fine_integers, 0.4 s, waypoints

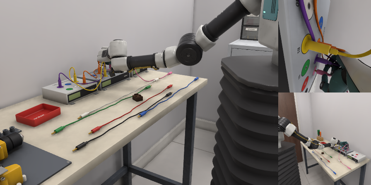R 561 -620 73, -21 -84 -49, 96 -26 3, 0, tips 16 37 106, 19 57 109, 7 44 64, -10 42 57, -22 42 52. Base. Camera 364 706 390, 4 -94 -33, -100 -4 -1
56050,-61967,7339,18209,13652,-10316,0,1590,3676,10619,1860,5669,10880,685,4440,6437,-978,4234,5694,-2204,4178,5157,0,0,0

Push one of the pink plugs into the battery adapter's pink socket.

56112,-62156,8007,18177,13651,-10369,623,1745,3125,10646,1770,6204,10719,611,4331,7387,-978,4034,6494,-2136,3858,5951,0,-1,-5
